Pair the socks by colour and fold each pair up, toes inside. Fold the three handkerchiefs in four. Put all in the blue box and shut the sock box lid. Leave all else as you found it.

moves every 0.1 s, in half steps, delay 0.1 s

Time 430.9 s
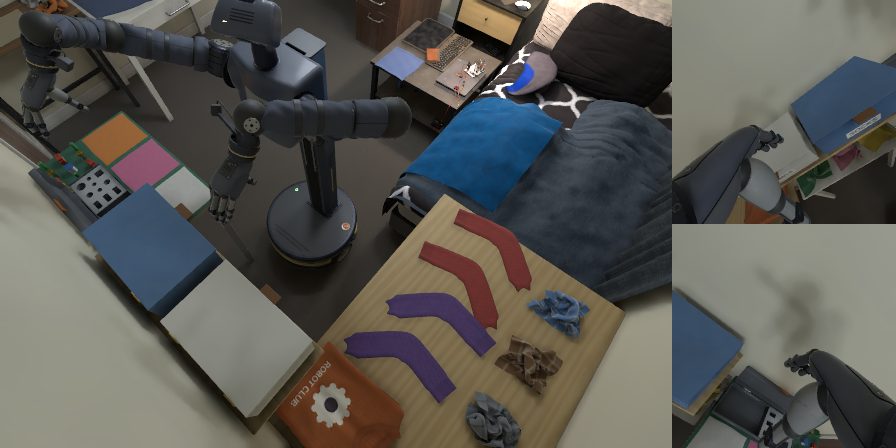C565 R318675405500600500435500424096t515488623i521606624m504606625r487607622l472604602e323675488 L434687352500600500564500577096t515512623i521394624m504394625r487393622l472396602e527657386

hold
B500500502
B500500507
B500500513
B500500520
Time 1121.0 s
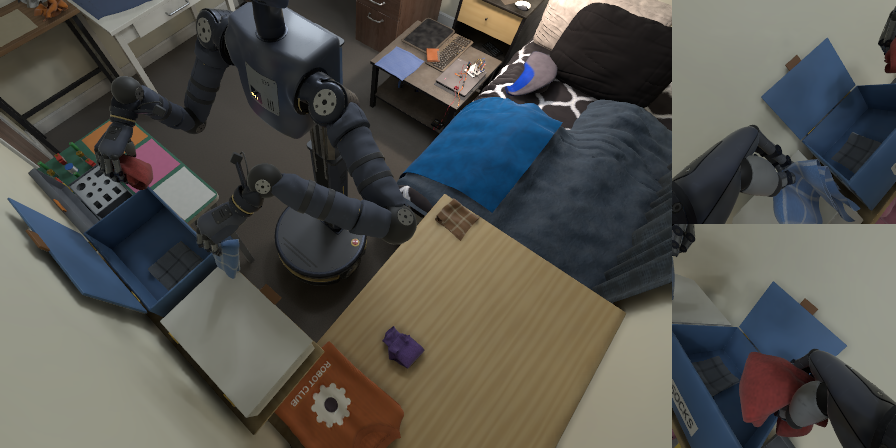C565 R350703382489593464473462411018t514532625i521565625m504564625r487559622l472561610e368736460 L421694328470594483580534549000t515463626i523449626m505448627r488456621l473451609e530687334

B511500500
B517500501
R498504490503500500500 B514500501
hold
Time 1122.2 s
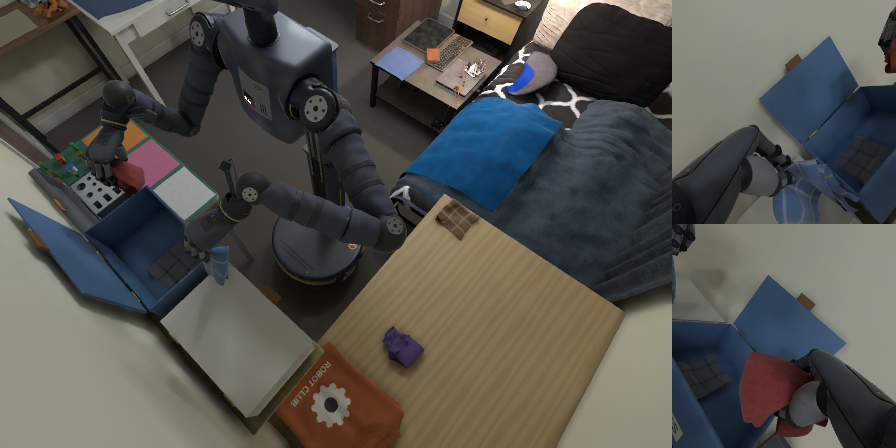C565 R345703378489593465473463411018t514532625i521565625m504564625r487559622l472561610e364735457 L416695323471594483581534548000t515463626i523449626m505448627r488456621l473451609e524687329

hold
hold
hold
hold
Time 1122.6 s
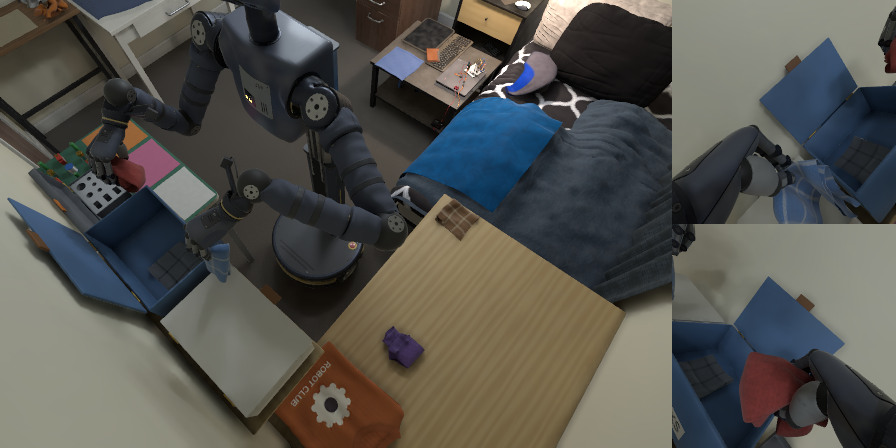C565 R346703379489593464473463411018t514532625i521565625m504564625r487559622l472561610e364735457 L416694324470594483581534548000t515463626i523449626m505448627r488456621l473451609e524687329

hold
hold
hold
hold
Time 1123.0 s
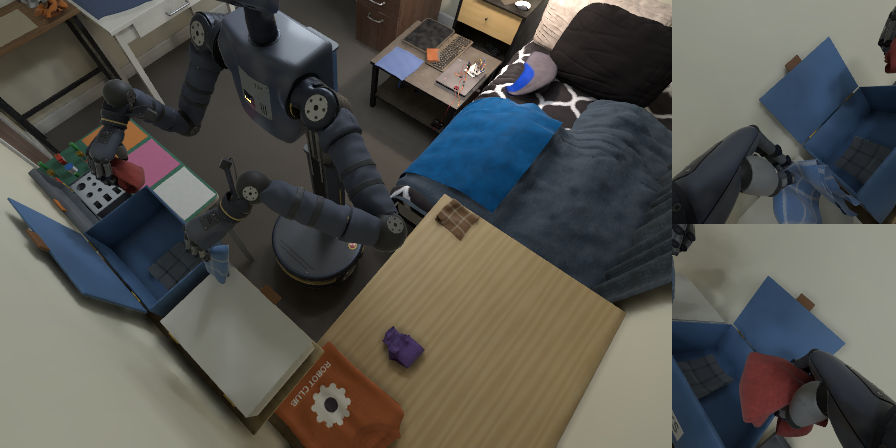C565 R346703379489593464473463411018t514532625i521565625m504564625r487559622l472561610e364735457 L416694324470594483581534548000t515463626i523449626m505448627r488456621l473451609e524687329

hold
hold
hold
hold
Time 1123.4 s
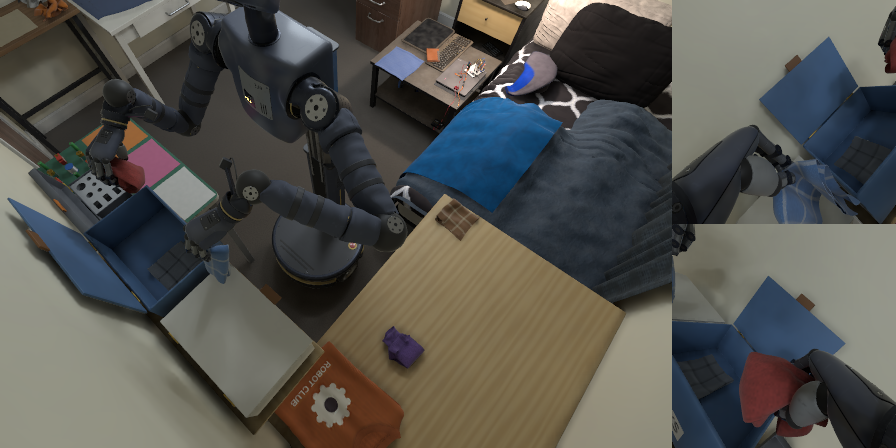C565 R346703379489593465473463411018t514532625i521565625m504564625r487559622l472561610e364735457 L416694324470594483581534548000t515463626i523449626m505448627r488456621l473451609e524687329

hold
hold
hold
R499500502 L492498501501504498500
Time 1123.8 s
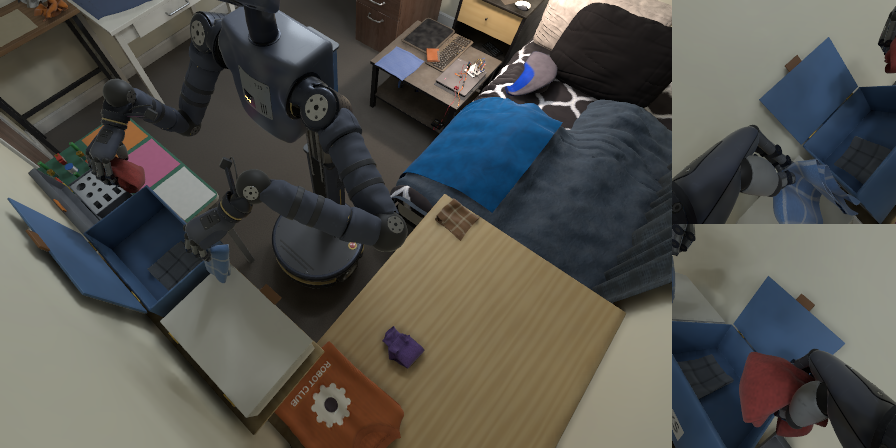C565 R346703379489593464473463411018t514532625i521565625m504564625r487559622l472561610e364735457 L416694324470594483581534548000t515463626i523449626m505448627r488456621l473451609e524687329

R497500503 L484498500500510497500
R495500503 L480498501500514497500
R495498503500498500500 L477496502501514496500
R495498503 L475494502501516496500
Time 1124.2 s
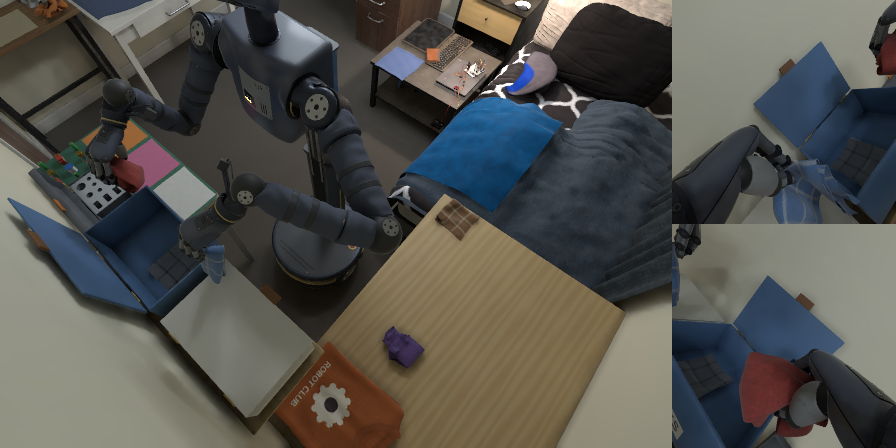C565 R345703379489593464473463411018t514532625i521565625m504564625r487559622l472561610e364735457 L413694324471595485585532542000t515463626i523449626m505448627r488456621l473451609e521688328

R495498503 L475496502500518494500
R495498503 L472496502500520494500
R493498505500498500500 L469496502502520494500
R492500506 L469496502502520494500
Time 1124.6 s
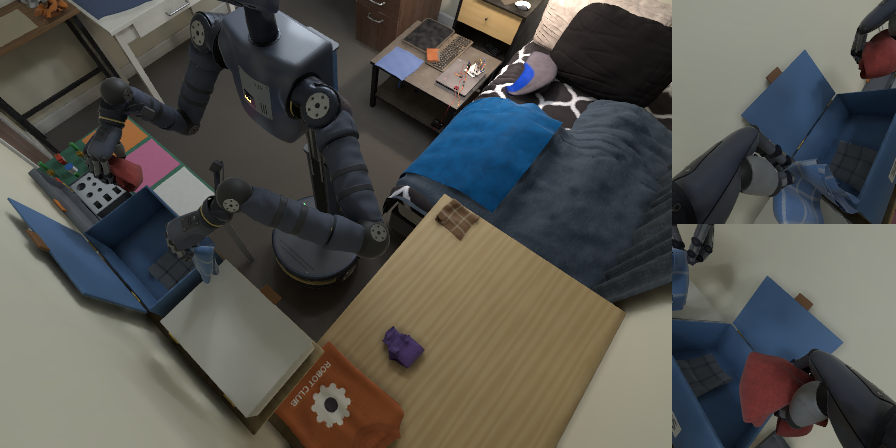C565 R344703380490593464474463411018t514532625i521565625m504564625r487559622l472561610e363735458 L406693325474596491592528528000t515463626i523449626m505448627r488456621l473451609e512689325

R492500506 L469498502501522493500
R492500506500498500500 L466498503501524493500
R492498506 L466496503501526493500
R490498505500498500500 L466498503501526493500
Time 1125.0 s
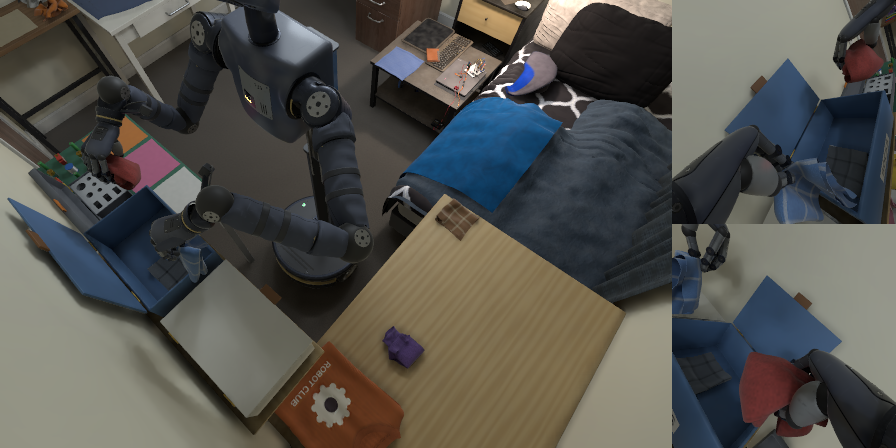C565 R342703381490593464475463410018t514532625i521565625m504564625r487559622l472561610e362735459 L399692326479598496597522511000t515463626i523449626m505448627r488456621l473451609e502689323

R490498505 L466498503501526493500
R492500506500498500500 L469498502501528493500
R492500506 L469500502501528493500
R489500506500498500500 L469500502499526492500
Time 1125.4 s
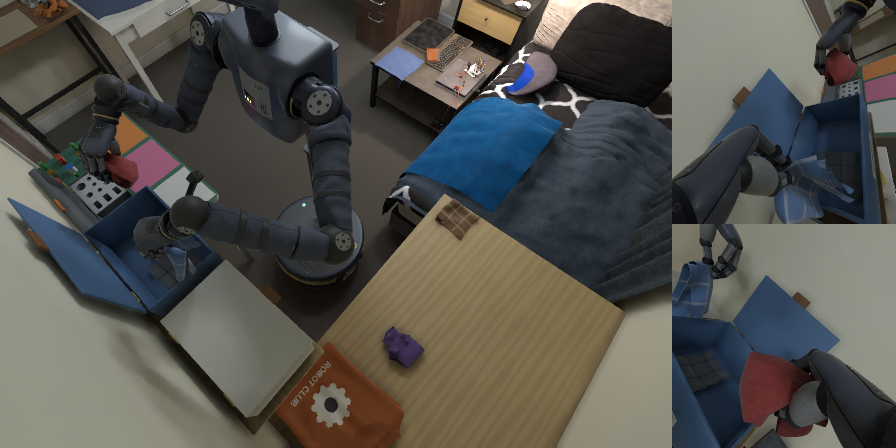C565 R340703382490593464477463410018t514532625i521565625m504564625r487559622l472561610e361734460 L392692326484599501598516490000t515463626i523449626m505448627r488456620l473451609e492688322

R489498506 L469500505498526490500
R488498508500498500500 L468502507496528489500
R488500508498496499500 L466506505496528489500
R486500507 L468510504496528489500
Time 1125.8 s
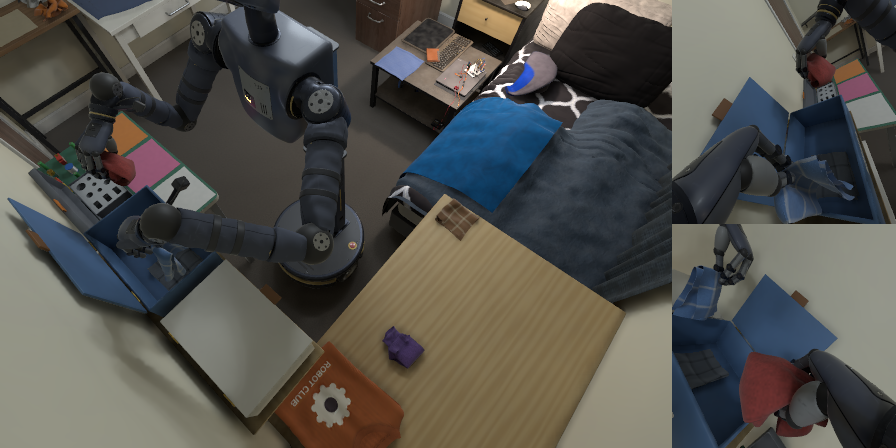C565 R338702384492593463479462410018t514532625i521565625m504564625r487559622l472561610e360734462 L385693327492600501595508470000t515462626i523449626m505448627r488456620l473451609e479686322

R488500505500498500500 L470512504495526488500
R489500506502496501500 L475514505494526489500
R489500506 L479514503495526490500
R492498506499498502500 L485516503495526490500
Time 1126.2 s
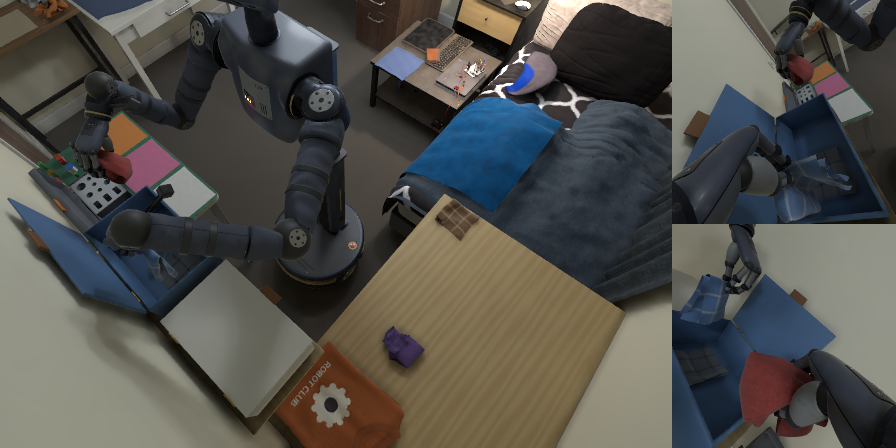C565 R335703385492593464481463409018t514532625i521565625m504564625r487559622l472561610e359734463 L380696328500600498588499453000t514462626i523449626m505448627r488456620l473451609e470684323

R493498505499498502500 L490518502495524490500
R495500506500498500500 L496522502495518490500
R496500505 L500524500495510493500
R496500505500498500500 L501530498494506495500
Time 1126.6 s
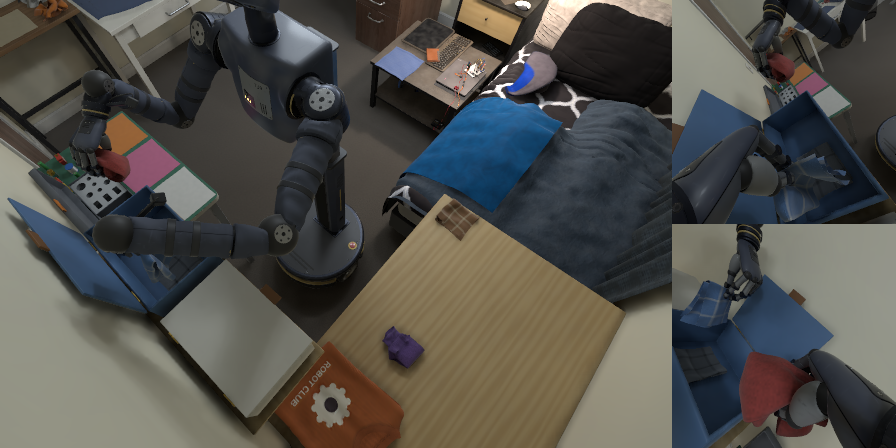C565 R333702386492593463482462409018t514532625i521565625m504564625r487559622l472561610e358733464 L378701328507600494579491439000t514462626i523449626m505448627r488456620l473451609e463682325

R496500505 L503534500494506495500
L503538500495504493500
R497500503 L504540498497504495500
R497498503 L504540495497504495500
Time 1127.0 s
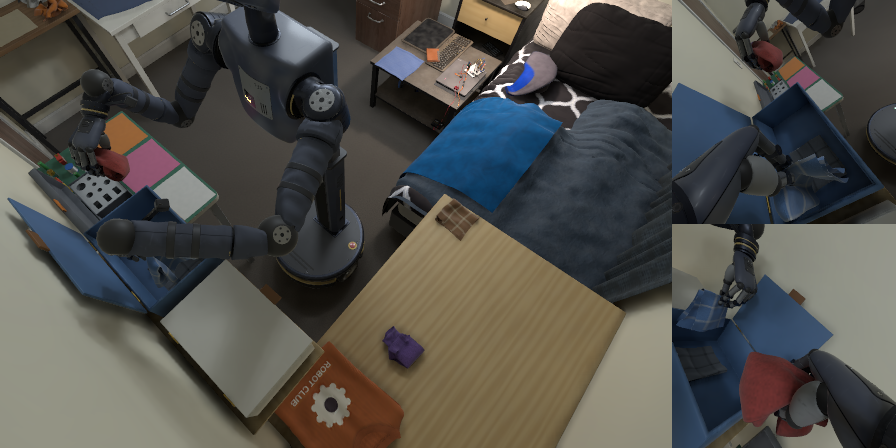C565 R333703387492593463483462409018t514532625i521565625m504564625r487559622l472561610e358733465 L379708327511599490576485437000t514462626i523449626m505448627r488456620l473451609e462684326

R497498503500498500500 L505538494495504496500
L505536497495504496500
R499500502 L507534495497504497500e506508500
L507530495497504497500e506506500
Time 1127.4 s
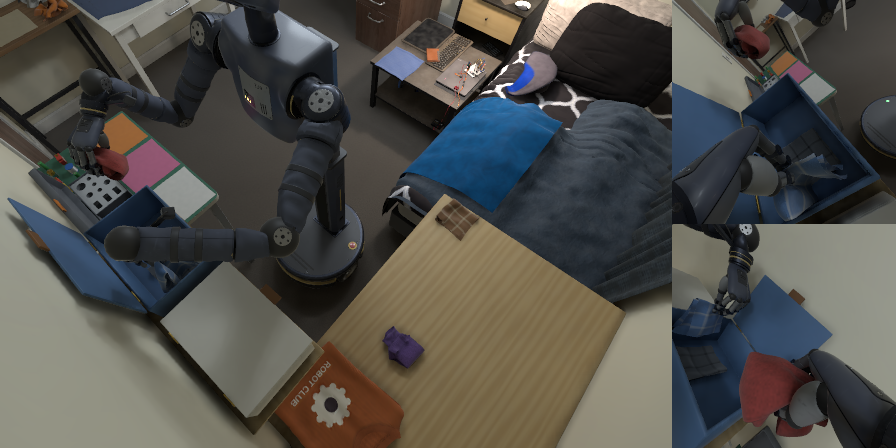C565 R332702387493593463484462409018t514532625i521565625m504564625r487559622l472561610e357733465 L380717326514598487574481435000t514462626i523449626m505448627r488456620l473451609e463688326

L505526497e506506500
L504516498498502499500
hold
hold
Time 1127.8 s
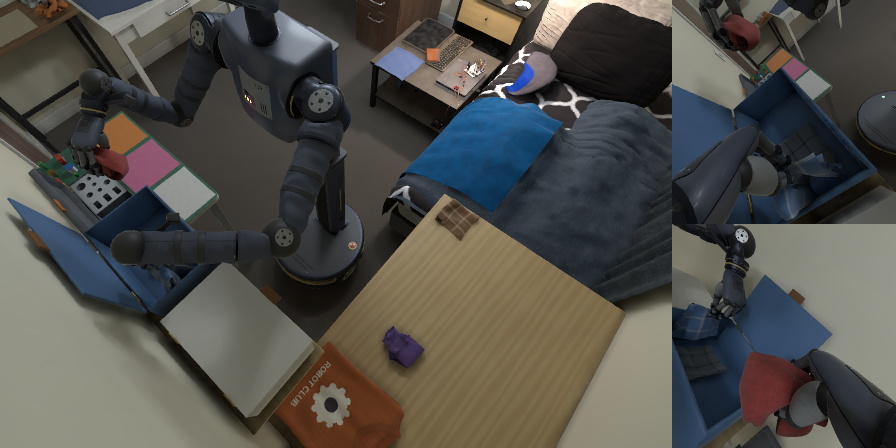C565 R332702387493593463483462409018t514532625i521565625m504564625r487559622l472561610e358733465 L381721325515598485572479434000t514462626i523449626m505448627r488456620l473451609e464689326

hold
hold
hold
L499498502
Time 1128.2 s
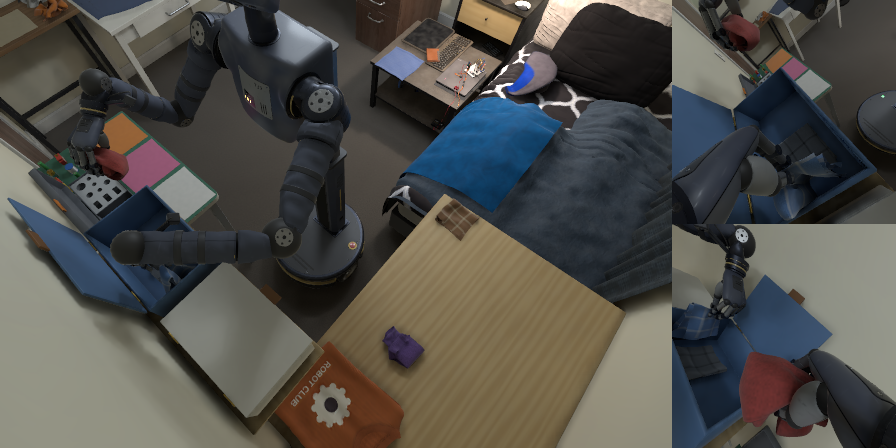C565 R332702387493593463483462409018t514532625i521565625m504564625r487559622l472561610e358733465 L381721325515598485572479434000t514462626i523449626m505448627r488456620l473451609e464689326

hold
hold
hold
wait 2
L497500503500504500500
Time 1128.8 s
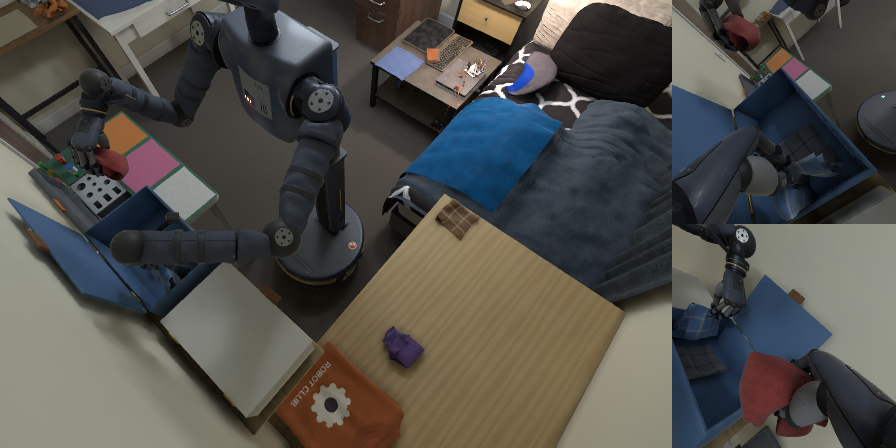C565 R332702387493593463483462409018t514532625i521565625m504564625r487559622l472561610e358733465 L381721326515598485572479434000t514462626i523449626m505448627r488456620l473451609e464689326

L495500503498508499500
L492500503497512497500
R499500502 L489502504497516497500
L489502504497518497500
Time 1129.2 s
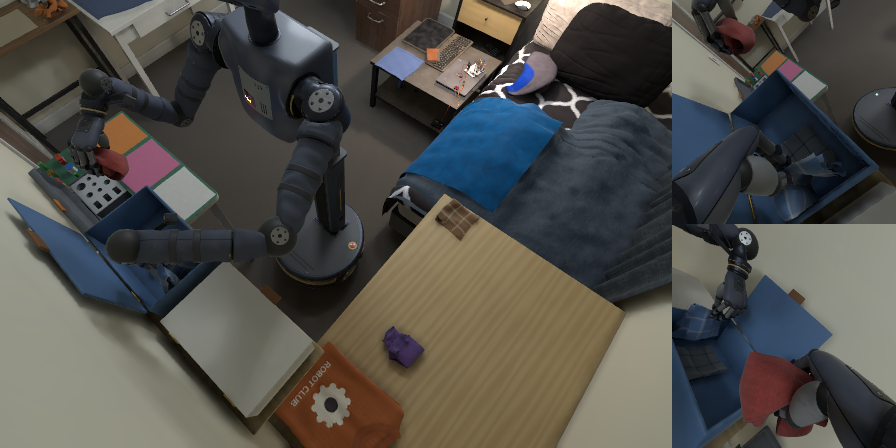C565 R332702387493593463484462409018t514532625i521565625m504564625r487559622l472561610e358733465 L379721326515597483566477428000t514462626i523449626m505448627r488456620l473451609e460688327

L490504505497520497500
L493506505497522497500
L495506503497522497500
L496506502497522497500
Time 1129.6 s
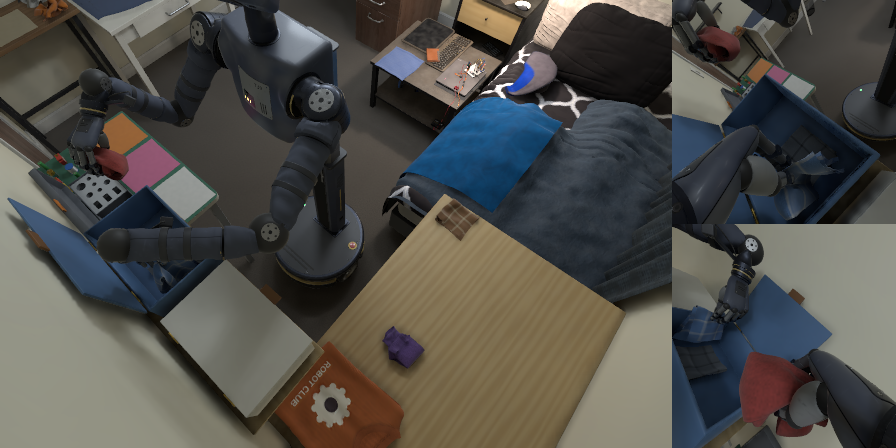C565 R332702387493593463483462409018t514532625i521565625m504564625r487559622l472561610e358733465 L377722327514597478553474419000t514462625i523449626m505448627r488456620l473451609e456687329

L499508502495522496500
L499512502494520498500
L500516500494516498500
L503520500493514496500
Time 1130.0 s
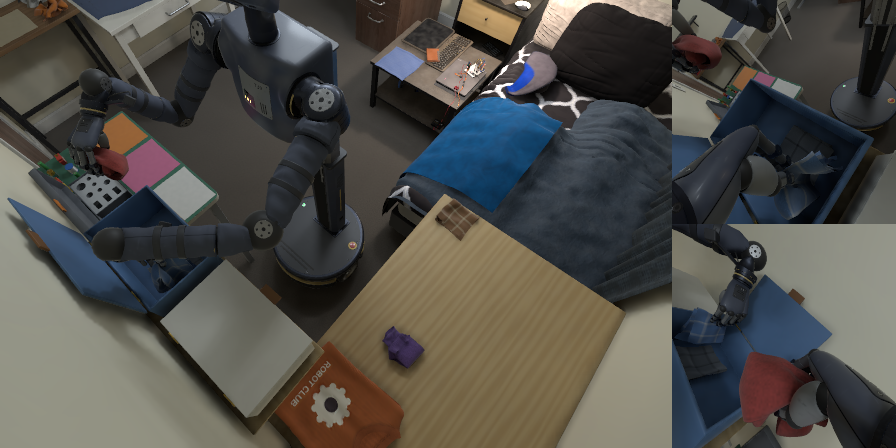C565 R332703387493593463483462409018t514532625i521565625m504564625r487559622l472561610e358733465 L377724327512596473541471414000t514462625i523449626m505448627r488456620l473451609e453686330

L503522500494512498500
L503520500496510499500
L503516500496508499500
hold
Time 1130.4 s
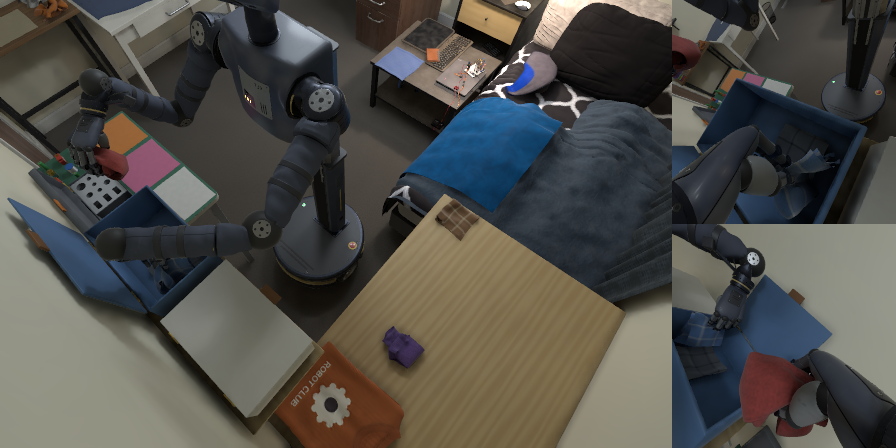C565 R332702387493593463483462409018t514532625i521565625m504564625r487559622l472561610e358733465 L377729326511594468533467412000t514462625i523449626m505448627r488456620l473451609e452687331

L502502501
hold
hold
hold
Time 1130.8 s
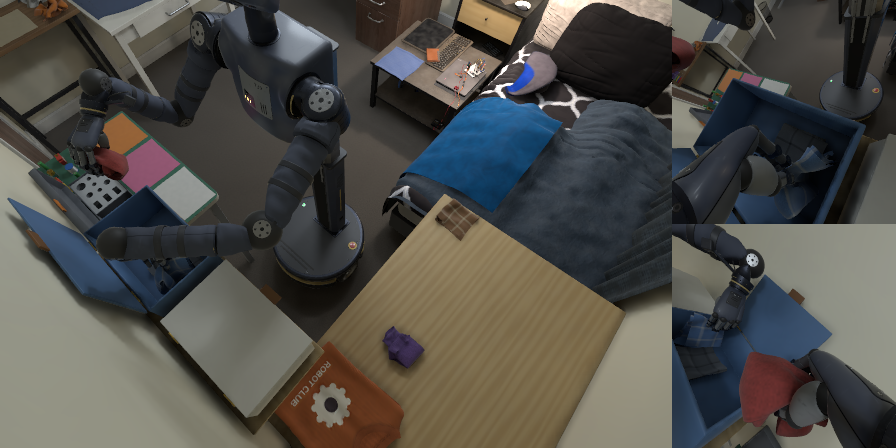C565 R332702387493593463483462409018t514532625i521565625m504564625r487559622l472561610e358733465 L377730326511594468532466412000t514462625i523449626m505448627r488456620l473451609e452688331

hold
L500500500
hold
hold
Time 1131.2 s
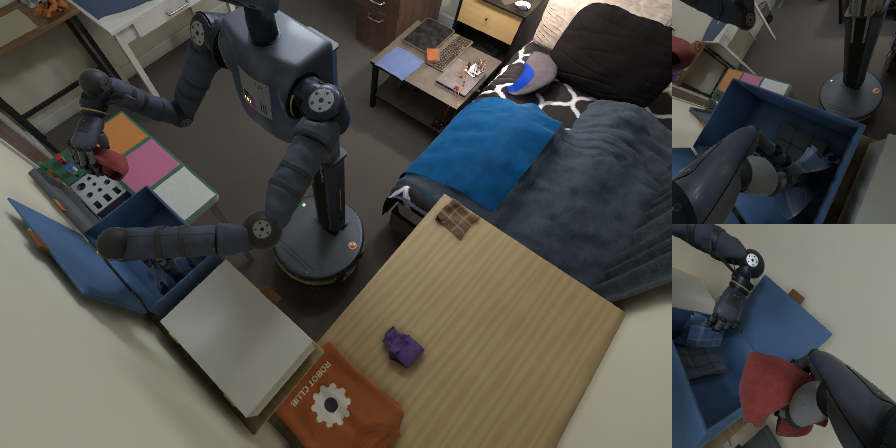C565 R332702387493593463483462409018t514532625i521565625m504564625r487559622l472561610e358733465 L377730326511594468532466412000t514462625i523449626m505448627r488456620l473451609e452688331

hold
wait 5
L504500498498500499500
L507500495497500497500
L508500494494500498500
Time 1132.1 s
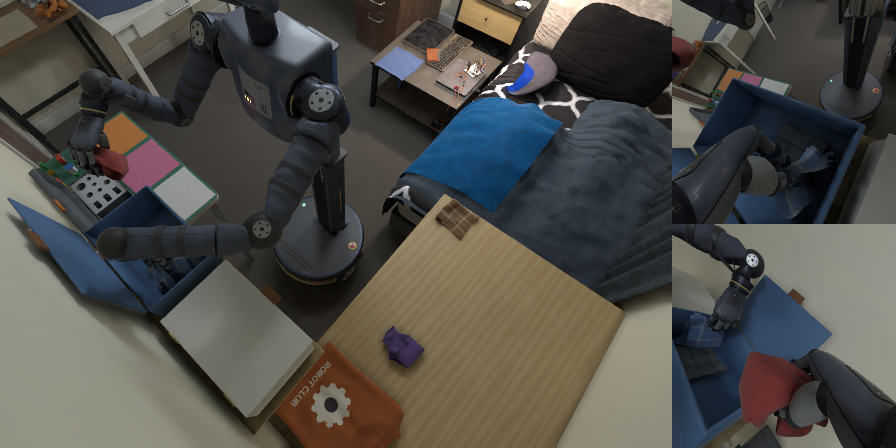C565 R332702387493593463483462409018t514532625i521565625m504564625r487559622l472561610e358733465 L378730326511594467532465412000t514462625i523449626m505448627r488456620l473451609e453688331

L511500494494498498500
L514500493494498498500
L514502493494498498500
L514502493494494498500
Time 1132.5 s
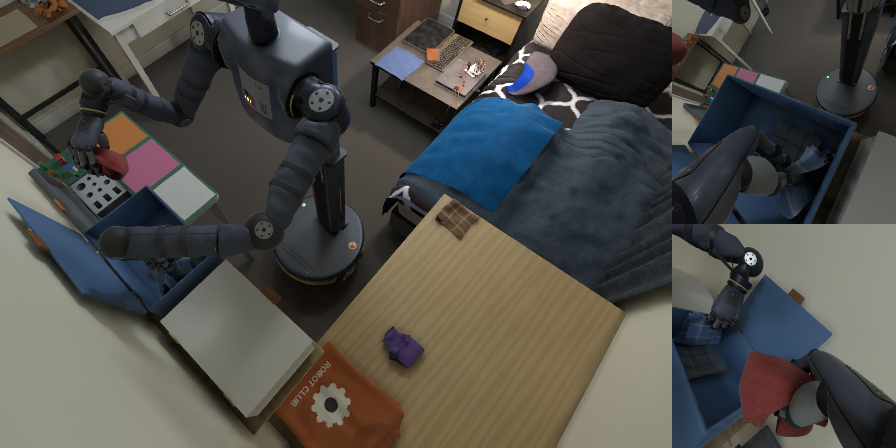C565 R332702387493593463483462409018t514532625i521565625m504564625r487559622l472561610e358733465 L380730324514592463532460414000t514462625i523449626m505448627r488456620l473451609e455688330

L515502495494492498500
L514502496494492498500
L511504496496492499500
L511502496496492499500
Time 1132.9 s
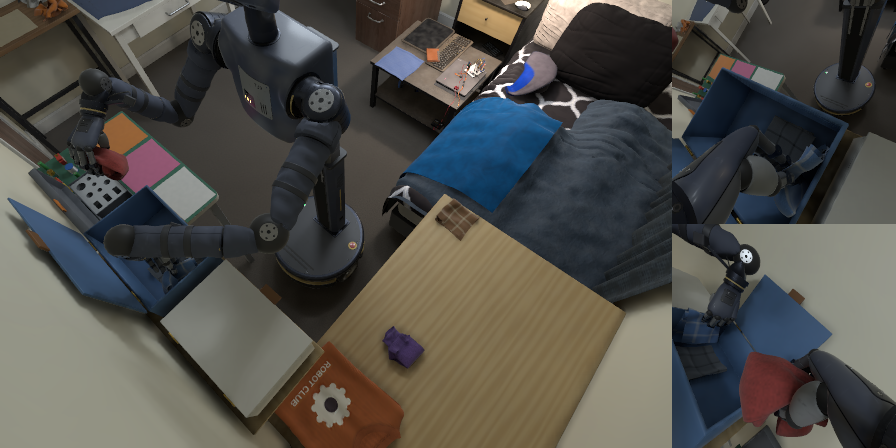C565 R332702387493593463483462409018t514532625i521565625m504564625r487559622l472561610e358733465 L383730323517590460536457417000t514462625i523449626m505448627r488456620l473451609e457688329

L510502498
L506500500498498499500
hold
hold
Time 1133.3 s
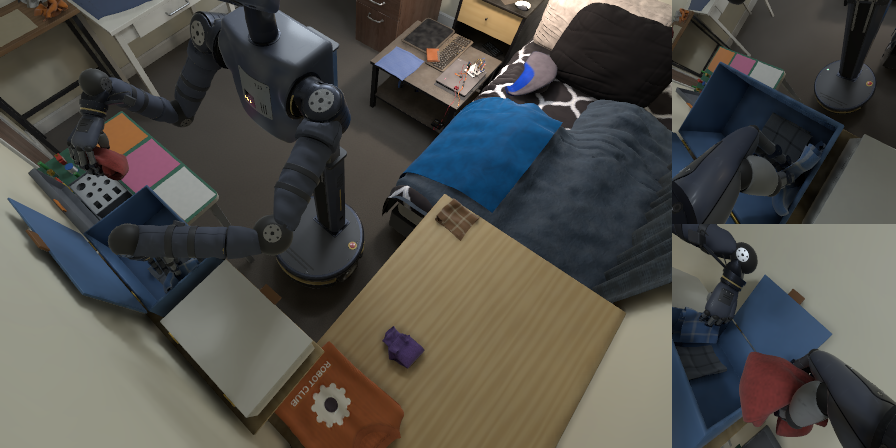C565 R332702387493593463483462409018t514532625i521565625m504564625r487559622l472561610e358733465 L385731322519589459539455420000t514462625i523449626m505448627r488456620l473451609e459688328

L499500502
hold
hold
hold
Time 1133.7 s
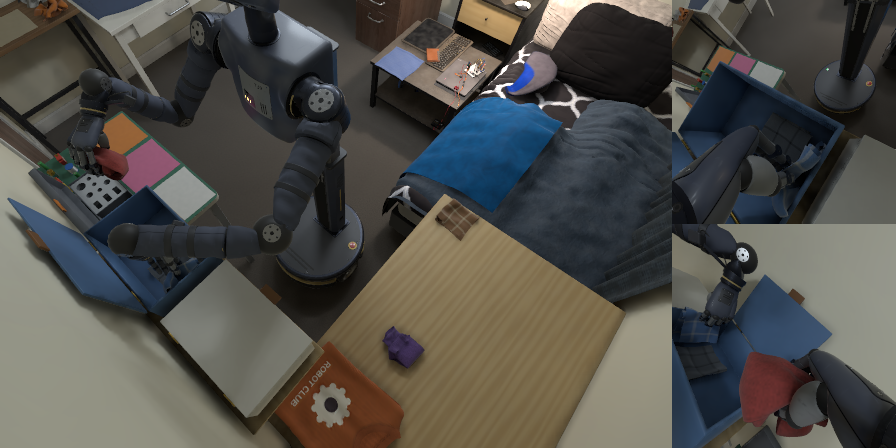C565 R332702387493593463483462409018t514532625i521565625m504564625r487559622l472561610e358733465 L385731323519589459539455420000t514462625i523449626m505448627r488456620l473451609e458688328

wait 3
L500504500500498500500
L499508502
L497512503498498499500
L496512505498496499500
L493512505497496500500
